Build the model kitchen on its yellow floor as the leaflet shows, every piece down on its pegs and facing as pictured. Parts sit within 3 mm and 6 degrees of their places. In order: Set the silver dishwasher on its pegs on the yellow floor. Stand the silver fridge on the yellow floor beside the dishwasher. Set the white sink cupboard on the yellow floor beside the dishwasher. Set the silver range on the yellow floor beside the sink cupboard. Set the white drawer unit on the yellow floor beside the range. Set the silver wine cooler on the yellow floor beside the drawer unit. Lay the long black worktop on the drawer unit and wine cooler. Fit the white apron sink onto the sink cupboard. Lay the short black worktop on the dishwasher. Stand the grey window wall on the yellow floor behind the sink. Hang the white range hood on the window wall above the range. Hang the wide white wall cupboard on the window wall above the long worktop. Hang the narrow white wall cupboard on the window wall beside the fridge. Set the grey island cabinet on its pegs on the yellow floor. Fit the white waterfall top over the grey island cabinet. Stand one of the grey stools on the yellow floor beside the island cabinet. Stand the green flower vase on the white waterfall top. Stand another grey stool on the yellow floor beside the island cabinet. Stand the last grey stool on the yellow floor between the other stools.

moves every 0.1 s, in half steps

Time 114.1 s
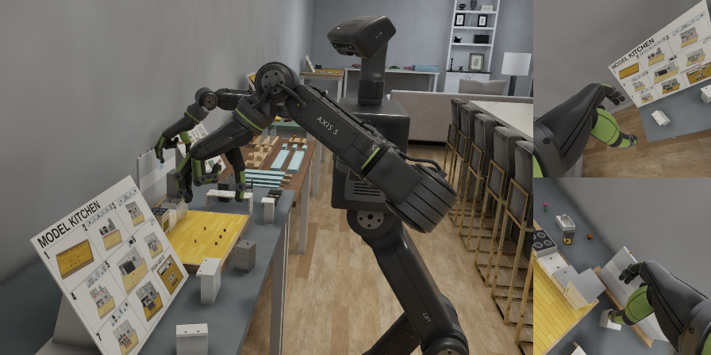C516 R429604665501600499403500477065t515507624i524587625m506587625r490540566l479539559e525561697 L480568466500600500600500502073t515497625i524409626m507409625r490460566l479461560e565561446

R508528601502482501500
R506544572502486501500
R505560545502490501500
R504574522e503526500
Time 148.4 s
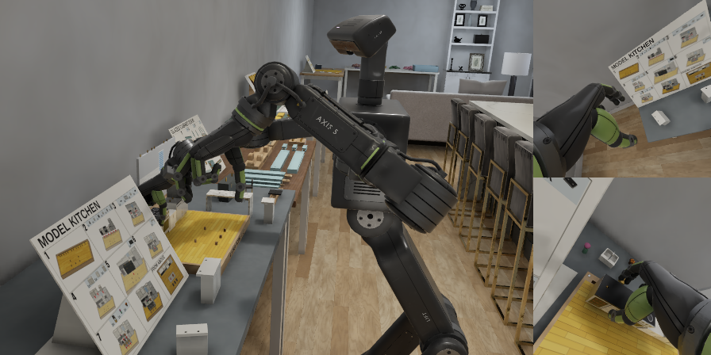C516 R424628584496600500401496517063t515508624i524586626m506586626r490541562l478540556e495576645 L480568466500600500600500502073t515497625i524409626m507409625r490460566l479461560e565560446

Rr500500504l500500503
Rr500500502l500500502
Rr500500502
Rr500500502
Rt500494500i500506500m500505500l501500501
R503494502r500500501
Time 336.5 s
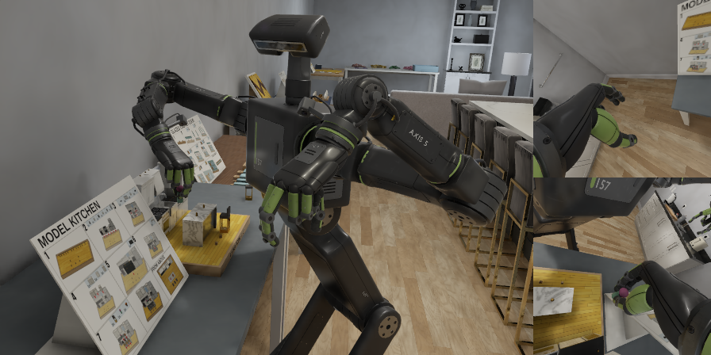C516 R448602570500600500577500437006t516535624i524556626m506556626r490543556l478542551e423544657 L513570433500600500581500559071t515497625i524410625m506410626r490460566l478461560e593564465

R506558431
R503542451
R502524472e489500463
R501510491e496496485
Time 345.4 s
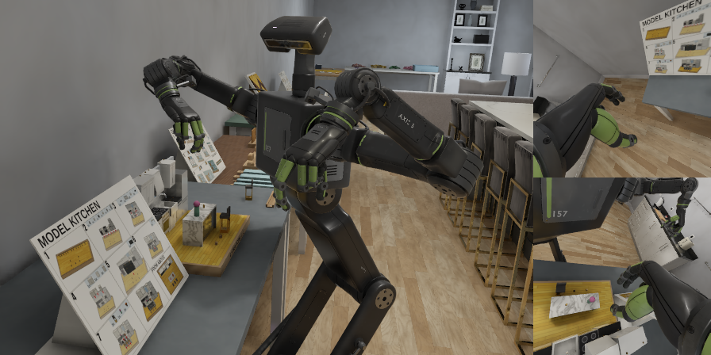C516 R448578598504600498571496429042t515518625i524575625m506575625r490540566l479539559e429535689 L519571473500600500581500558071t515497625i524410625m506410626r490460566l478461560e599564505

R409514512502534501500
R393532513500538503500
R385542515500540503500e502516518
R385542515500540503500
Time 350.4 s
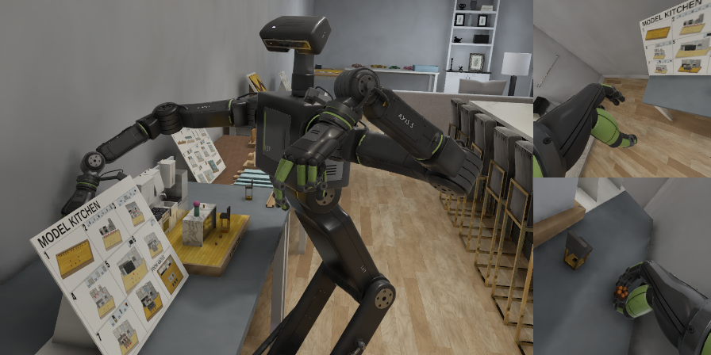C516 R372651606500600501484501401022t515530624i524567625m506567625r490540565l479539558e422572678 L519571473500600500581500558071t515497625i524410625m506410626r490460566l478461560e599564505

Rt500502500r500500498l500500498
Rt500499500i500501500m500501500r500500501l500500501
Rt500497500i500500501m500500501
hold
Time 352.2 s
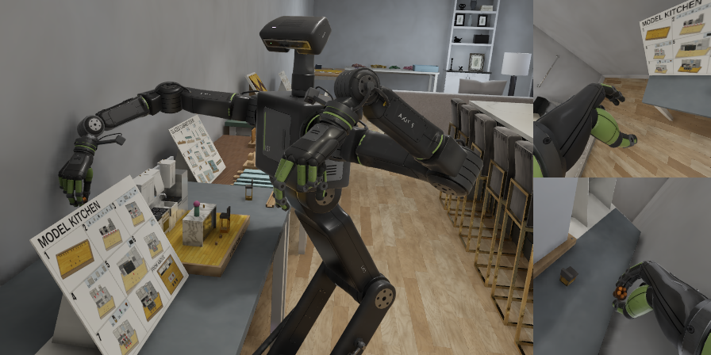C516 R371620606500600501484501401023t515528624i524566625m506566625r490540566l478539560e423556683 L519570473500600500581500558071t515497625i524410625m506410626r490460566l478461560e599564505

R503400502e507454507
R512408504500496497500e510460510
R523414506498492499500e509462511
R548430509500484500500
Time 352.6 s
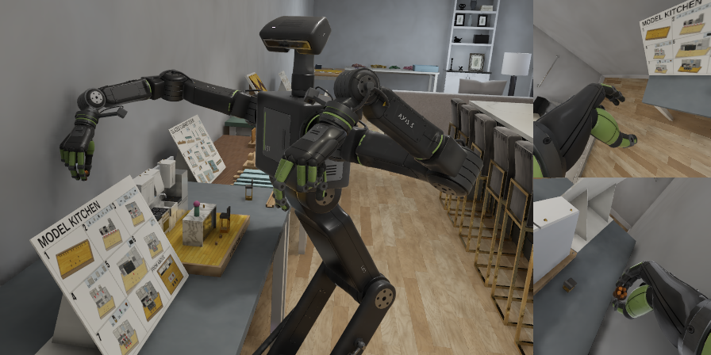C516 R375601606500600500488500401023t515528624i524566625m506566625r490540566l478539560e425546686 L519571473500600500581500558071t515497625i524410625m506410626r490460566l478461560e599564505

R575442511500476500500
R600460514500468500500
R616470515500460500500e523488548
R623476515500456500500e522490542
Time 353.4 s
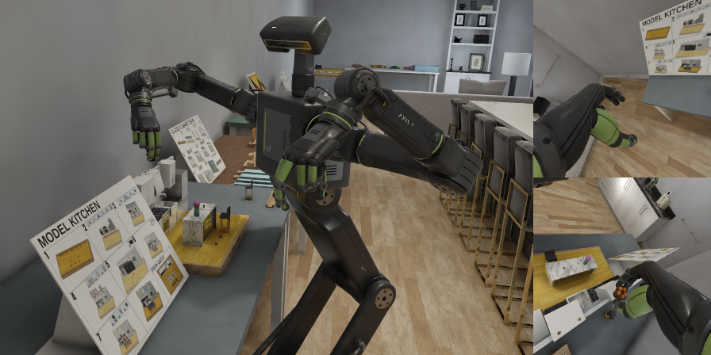C516 R425587612499600500545501411023t515528624i524566625m506566625r490540566l478539560e434541703 L519570473500600500581500558071t515497625i524410625m506410626r490460566l478461560e599564505

R626476515500458497500e509494511
R621480516500458497500e507492507
R615486514498460499500e504490501
R597504511500466500500
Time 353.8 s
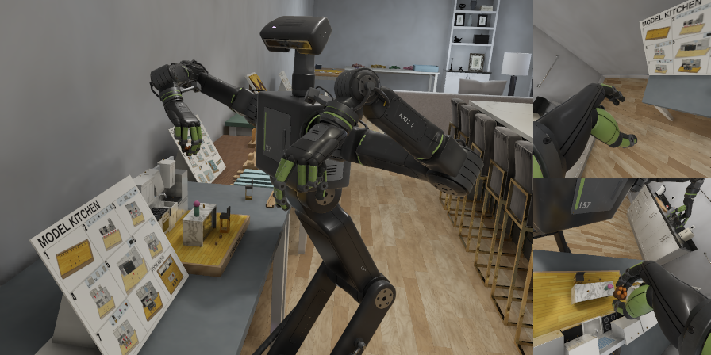C516 R450584615499600500570501429023t515528624i524566625m506566625r490540566l478539560e436539705 L519571473500600500581500558071t515497625i524410625m506410626r490460566l478461560e599564505

R574524510501474498500
R543548505500486497500
R519570504500492497500
R508582503e488528496
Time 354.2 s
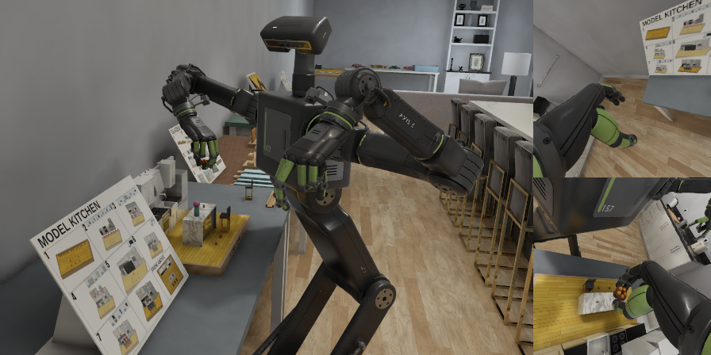C516 R458594616499600500577500436023t515528624i524566625m506566625r490540566l478539560e434543704 L519571473500600500581500558071t515497625i524410625m506410626r490460566l478461560e599564505

R502586501e488528496
R499584502e489528492
R500576503e489530495
R502560501e491522496
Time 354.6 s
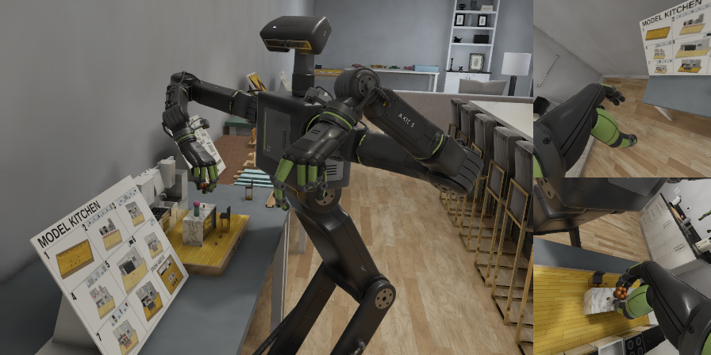C516 R459613616500600500577500436023t515528624i524566625m506566625r490540566l478539560e431549702 L519571473500600500581500558071t515497625i524410625m506410626r490460566l478461560e599564505

R500546503e493516495
R499528502e496510499
R499512502e498504496
hold
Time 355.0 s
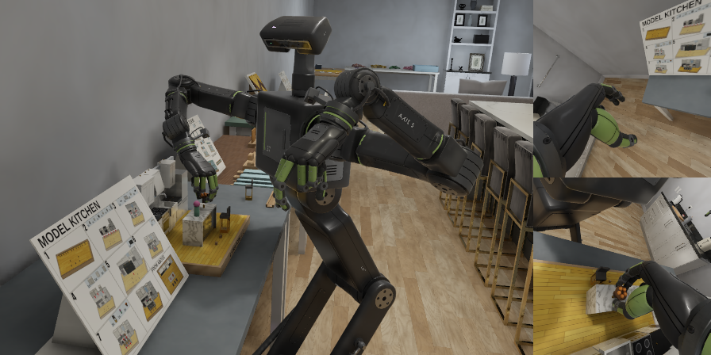C516 R459620616500600500577500436023t515528624i524566625m506566625r490540566l478539560e430551701 L519571473500600500581500558071t515497625i524410625m506410626r490460566l478461560e599564505

hold
R500498503
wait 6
R499500502
hold
hold
hold
hold
R500500503497500500500
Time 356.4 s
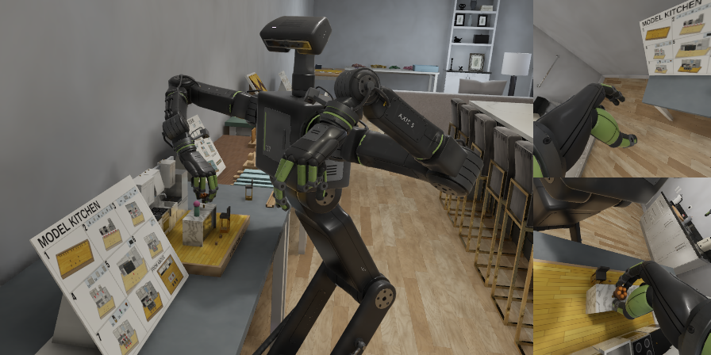C516 R458620616500600500577500436023t515528624i524566625m506566625r490540566l478539560e430551701 L519571473500600500581500558071t515497625i524410625m506410626r490460566l478461560e599564505

R498500503496500502500
R497502505
R498504503499500502500
R499504502499500502500
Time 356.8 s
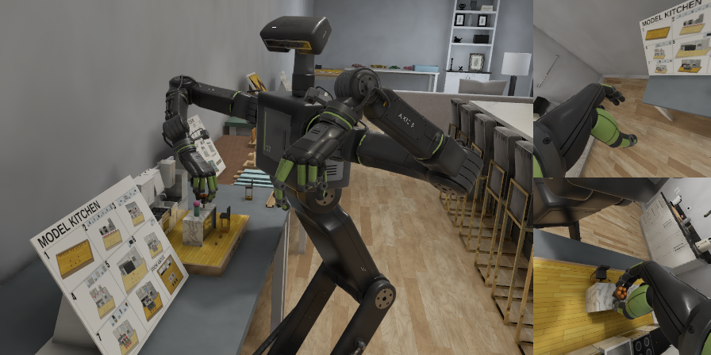C516 R458621616499600498577500436023t515528624i524566625m506566625r490540566l478539560e431552702 L519570473500600500581500558071t515497625i524410625m506410626r490460566l478461560e599564505

R500504500
R500506500
R502506501
R500504503
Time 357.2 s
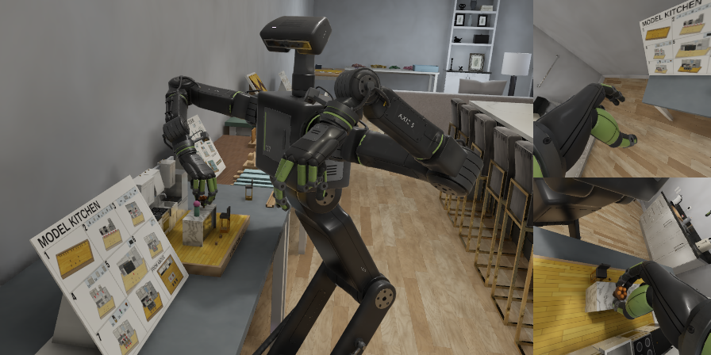C516 R458622616498600498577500436023t515528624i524566625m506566625r490540566l478539560e430553701 L519571473500600500581500558071t515497625i524410625m506410626r490460566l478461560e599564505

R500502503
R499502502
hold
hold
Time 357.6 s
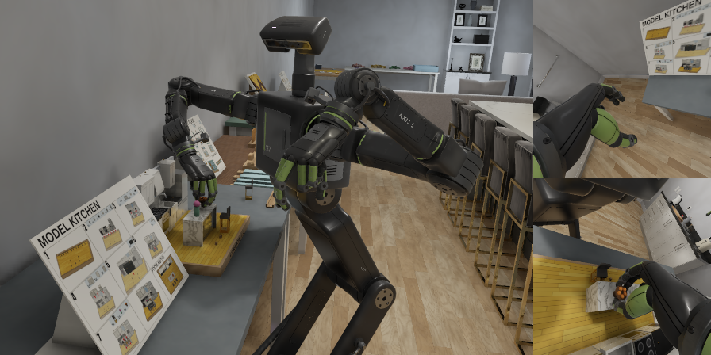C516 R458623616498600498577500436023t515528624i524566625m506566625r490540566l478539560e430553701 L519571473500600500581500558071t515497625i524410625m506410626r490460566l478461560e599564505

R500498503
hold
hold
R500500503
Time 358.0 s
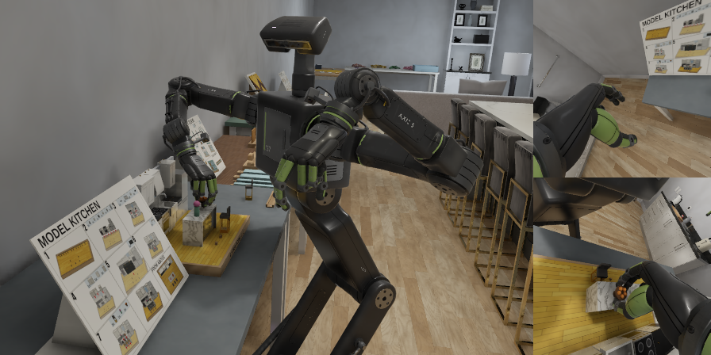C516 R458623616498600498577500436023t515528624i524566625m506566625r490540566l478539560e430553701 L519571473500600500581500558071t515497625i524410625m506410626r490460566l478461560e599564505

R500502503
R500504503
R499506502
R499504502
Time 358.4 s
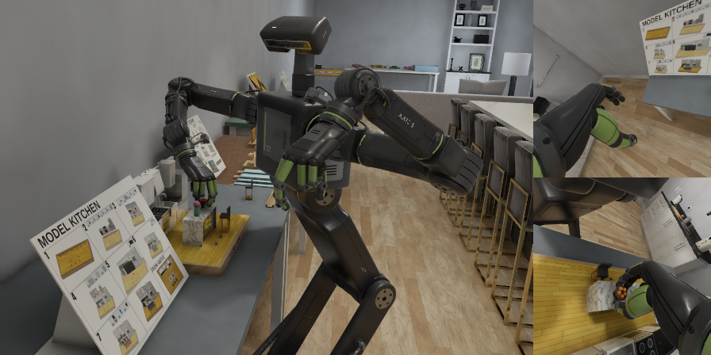C516 R458624616498600498577500436023t515528624i524566625m506566625r490540566l478539560e430553701 L519571473500600500581500558071t515497625i524410625m506410626r490460566l478461560e599564505

R500502503
R500502503
hold
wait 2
Rt500490500i500509500m500510500
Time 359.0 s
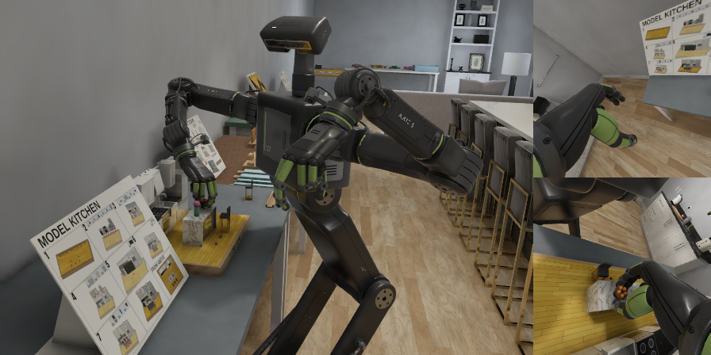C516 R458625616498600498577500436023t515528624i524566625m506566625r490540566l478539560e430554701 L519571473500600500581500558071t515497625i524410625m506410626r490460566l478461560e599564505

R500498503
Ri500508500
Rt500497500
hold
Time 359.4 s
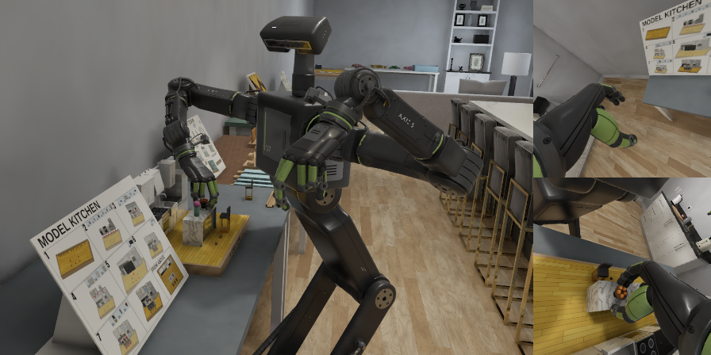C516 R458625616498600498577500436042t515518624i524575625m506576625r490540566l478539560e430554701 L519571473500600500581500558071t515497625i524410625m506410626r490460566l478461560e599564505

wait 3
R500494503
R500486503
R500470503
R500454503
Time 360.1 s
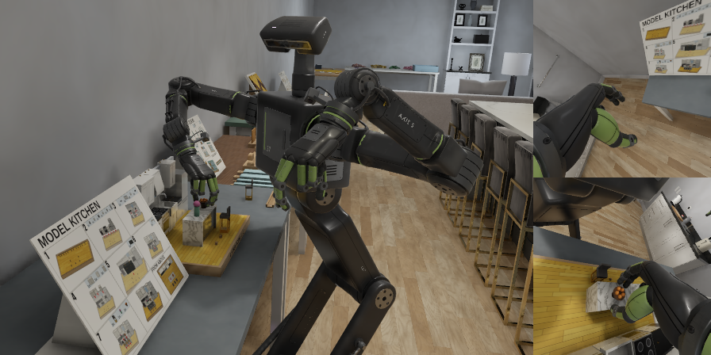C516 R458621616498600498577500436042t515518624i524575625m506576625r490540566l478539560e431553702 L519571473500600500581500558071t515497625i524410625m506410626r490460566l478461560e599564505

R500434503e510470510
R499418502e511464508
R496410499e511464508
R487412498500498500500
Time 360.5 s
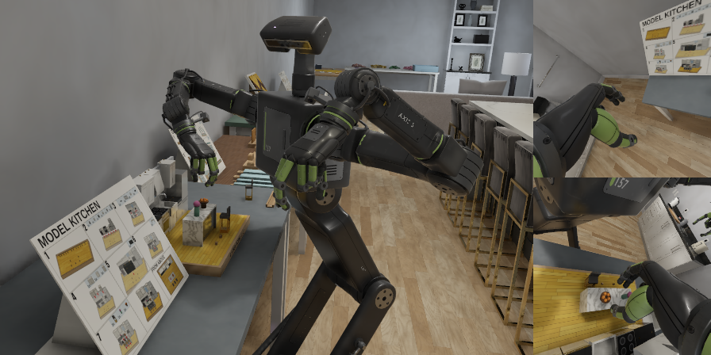C516 R457604615498600498577500436042t515518624i524575625m506576625r490540566l478539560e433546704 L519570473500600500581500558071t515497625i524410625m506410626r490460566l478461560e599564505

R465426495500494500500
R439440487501490498500
R410458479503486500500e479486456
R389472471503482500500e472490439
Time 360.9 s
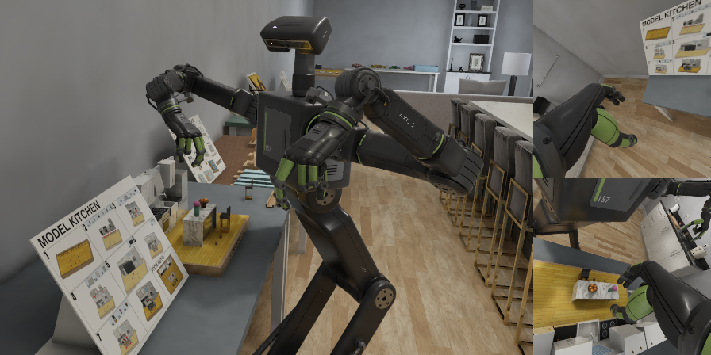C516 R445591612499600498581500442042t515518624i524575625m506576625r490540566l478539560e431542699 L519570473500600500581500558071t515497625i524410625m506410626r490460566l478461560e599564505

R378478469500480500500e470496428
R380482470502480501500e471498419
R381484471502480501500e471498405
R384486470502480501500e478502399
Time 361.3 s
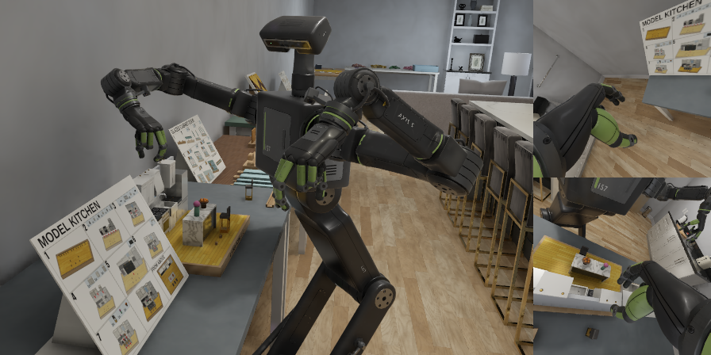C516 R419587605500600499589499455042t515518624i524575625m506576625r490540566l478539560e425541681 L519571473500600500581500558071t515497625i524410625m506410626r490460566l478461560e599564505

R395498476502482501500e483508398
R413514481503486502500
R440538488503490502500
R466560493500494503500
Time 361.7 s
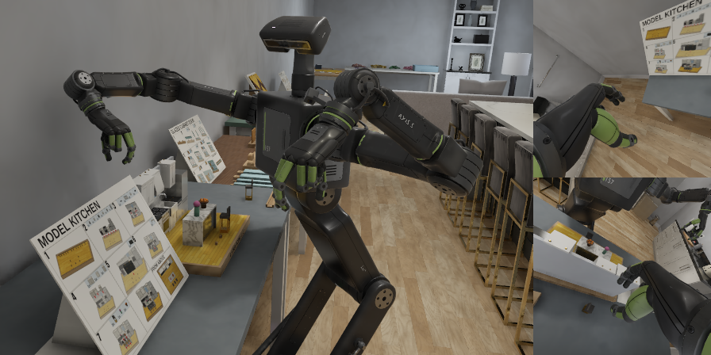C516 R401588600501600499594499465042t515518624i524575625m506576625r490540566l478539560e422545662 L519571473500600500581500558071t515497625i524410625m506410626r490460566l478461560e599564505

R486578500
R495588504e494538498
R499590504e493534495
R500590503
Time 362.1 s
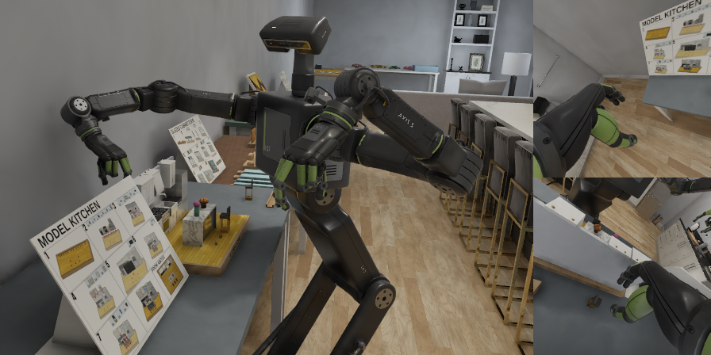C516 R398606599500600499594500466042t515518624i524575625m506576625r490540566l478539560e421554660 L519570473500600500581500558071t515497625i524410625m506410626r490460566l478461560e599564505

R502586501
R502582501
R500566503
R500548503
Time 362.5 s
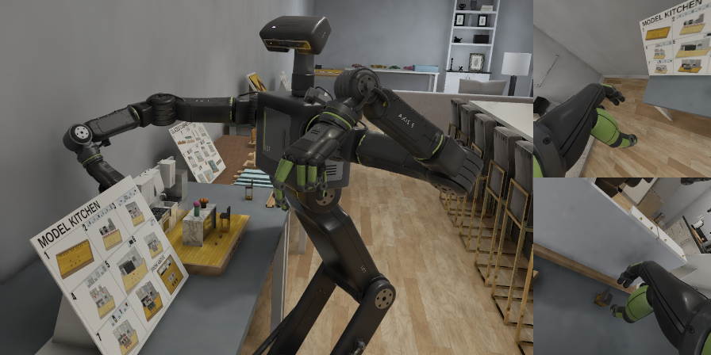C516 R398625599500600500594500466042t515518624i524575625m506576625r490540566l478539560e421563659 L519571473500600500581500558071t515497625i524410625m506410626r490460566l478461560e599564505

R500528503
R500512503
R500504503
hold
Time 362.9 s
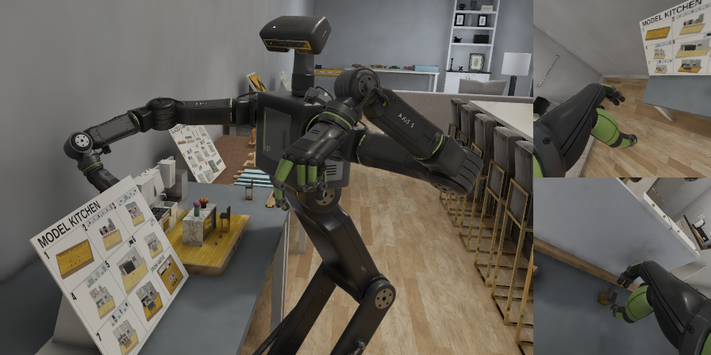C516 R397631599500600499594500466042t515518624i524575625m506576625r490540566l478539560e421566658 L519571473500600500581500558071t515497625i524410625m506410626r490460566l478461560e599564505

hold
hold
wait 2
R503496502e500492497
hold
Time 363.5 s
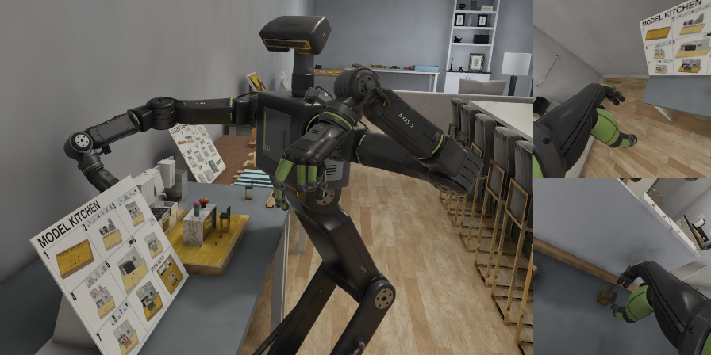C516 R398630599500600499594500466042t515518624i524575625m506576625r490540566l478539560e421565658 L519570473500600500581500558071t515497625i524410625m506410626r490460566l478461560e599564505

hold
hold
R503506502t500505500i500495500m500495500
R506516502
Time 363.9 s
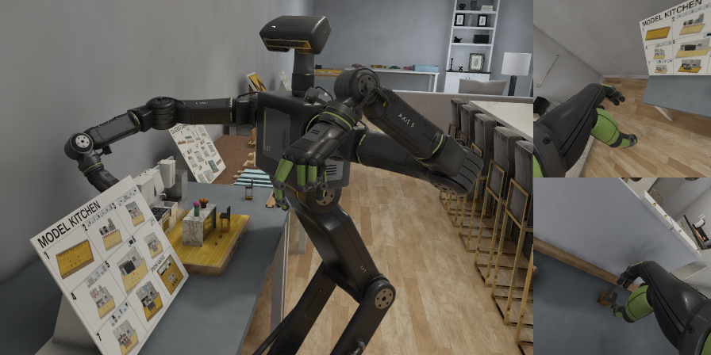C516 R398632599500600499594500466038t515520624i524573625m506573625r490540566l478539560e421565658 L519571473500600500581500558071t515497625i524410625m506410626r490460566l478461560e599564505

R507530500503500500500t500505500i500495500m500495500
R507540500t500504500i500495500m500495500
R504534501t500503500i500495500m500495500
R503522502t500503500i500495500m500495500
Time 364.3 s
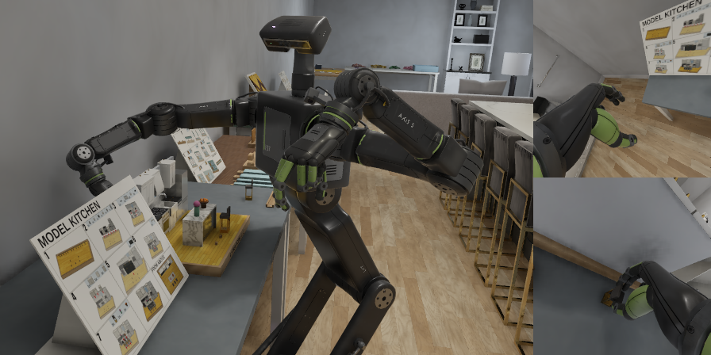C516 R399639598500600501594500466027t515525624i524567625m506567625r490540566l478539560e421569657 L519571473500600500581500558071t515497625i524410625m506410626r490460566l478461560e599564505

R500510503t500499500i500495500m500495500
Ri500495500m500495500
Rt500503500i499499500m500499500
Rt501510498i499499499m500499499r500500499l501500499
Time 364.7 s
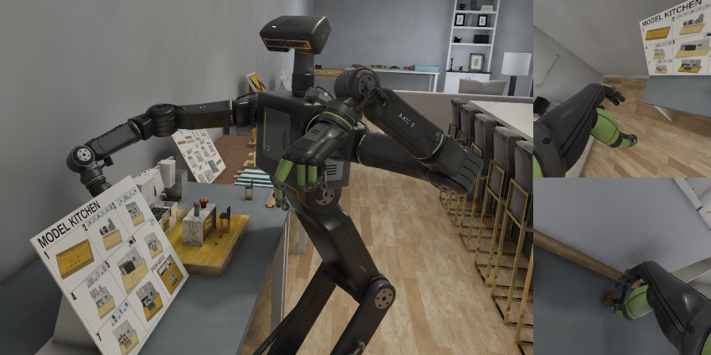C516 R399640599500600501594500466026t515523624i524564626m506564626r490540566l478539560e421570656 L519571473500600500581500558071t515497625i524410625m506410626r490460566l478461560e599564505

Rt501516497i499497499m500497498r500500497l501500497
Rt501515496i499494498m500494497
Rt501514497i499492498m500492497r500500497
Ri499491498r500500497l500500498
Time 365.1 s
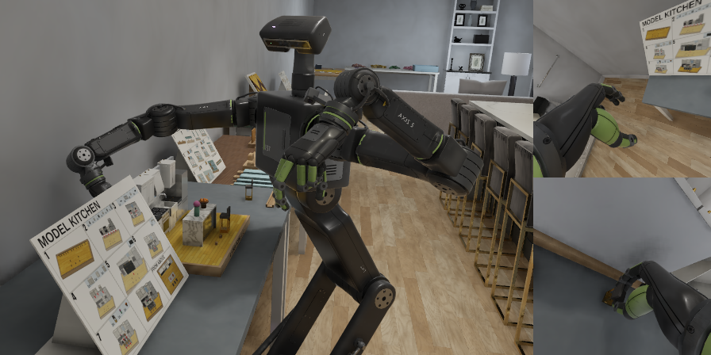C516 R399640599500600501594500466023t515527624i524565625m507565625r490540562l479539557e421570656 L519571473500600500581500558071t515497625i524410625m506410626r490460566l478461560e599564505

Rl500500498
Ri499492498r500500497l500501498
Ri499493498r500500497l501501498
hold
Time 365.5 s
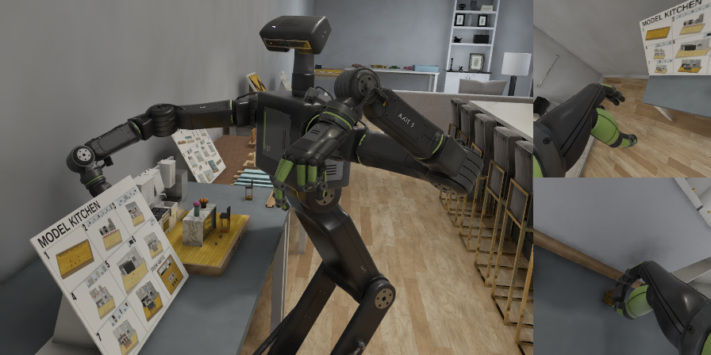C516 R399640599500600501594500466023t515526624i524564626m507564625r490540559l479540554e421570656 L519571473500600500581500558071t515497625i524410625m506410626r490460566l478461560e599564505

Rr500501498l500501498
hold
R502492501
R502482501r499501499l500501498
R502464504
